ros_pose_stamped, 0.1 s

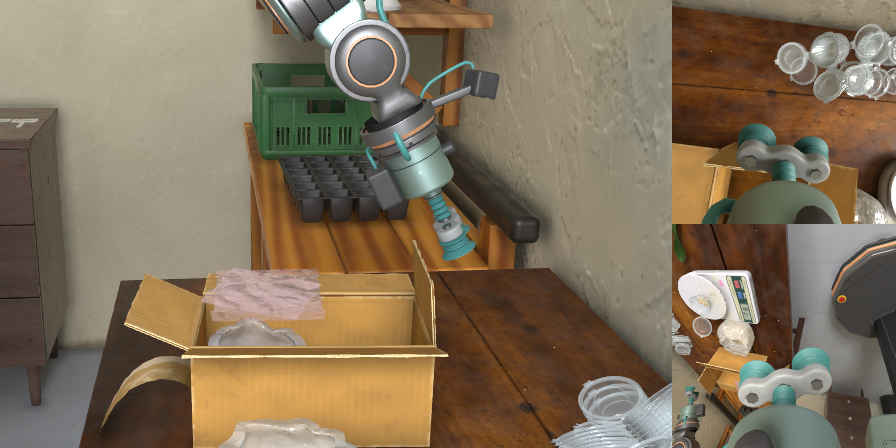R 527 5 999, -11 44 -89, -55 -77 -32, 40. L 533 578 904, 38 27 -88, 58 -82 0, 40. Camera 916 -122 1172, -57 76 -30, 80 60 2
right_pose: {position: {x: 0.5274, y: 0.0051, z: 0.9989}, orientation: {x: -0.935, y: 0.268, z: 0.114, w: 0.202}}
right_gripper: {position: 0.0400}
left_pose: {position: {x: 0.5330, y: 0.5778, z: 0.9043}, orientation: {x: -0.925, y: -0.294, z: -0.231, w: 0.074}}
left_gripper: {position: 0.0400}

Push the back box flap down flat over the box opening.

right_pose: {position: {x: 0.5275, y: 0.0060, z: 0.9987}, orientation: {x: -0.935, y: 0.268, z: 0.114, w: 0.201}}
left_pose: {position: {x: 0.5219, y: 0.5810, z: 0.8770}, orientation: {x: -0.924, y: -0.294, z: -0.232, w: 0.073}}
